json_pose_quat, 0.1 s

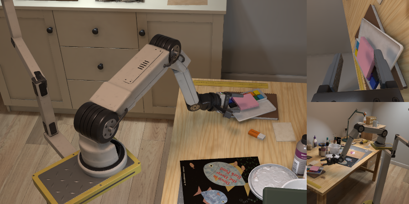R 728 79 85, 89 -32 -32, -40 -20 -90, 48. Camera -288 -844 1209, 44 64 -63, 80 -60 -5
{"arm": {"position": [0.728, 0.079, 0.085], "rotation": [0.253, -0.570, 0.580, -0.524], "gripper": 0.048}}

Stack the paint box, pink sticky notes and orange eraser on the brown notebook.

{"arm": {"position": [0.727, 0.058, 0.089], "rotation": [0.115, -0.594, 0.573, -0.552]}}
